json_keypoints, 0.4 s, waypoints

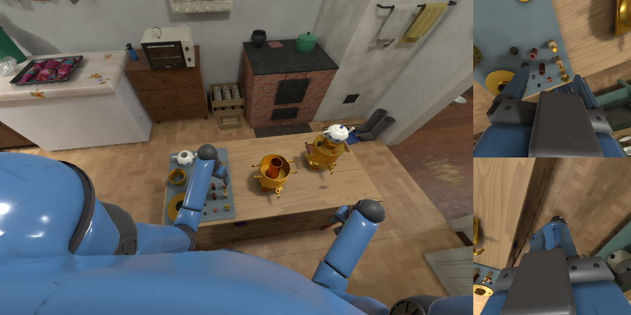R 386 -363 170, 7 -3 -100, -52 -85 -1, 32. L 458 204 176, 2 -10 -99, -19 -98 10, 88. Base. Head 14 56. Camera 99 18 945, 55 14 -83, 25 -97 0
{"right": {"points": [376.9, -359.6, 289.2, 399.2, -341.4, 169.9, 372.3, -385.6, 169.3]}, "left": {"points": [454.6, 216.5, 295.5, 447.4, 151.6, 181.3, 467.7, 256.8, 171.0]}, "base": [0.0, 0.0, 0.000], "head": [0.251, 0.971]}

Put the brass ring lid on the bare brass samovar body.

{"right": {"points": [377.1, -359.5, 289.0, 399.4, -341.3, 169.7, 372.4, -385.5, 169.2]}, "left": {"points": [375.9, 320.6, 233.9, 372.4, 260.0, 117.3, 388.1, 366.3, 111.2]}, "base": [0.1, -0.1, 0.000]}
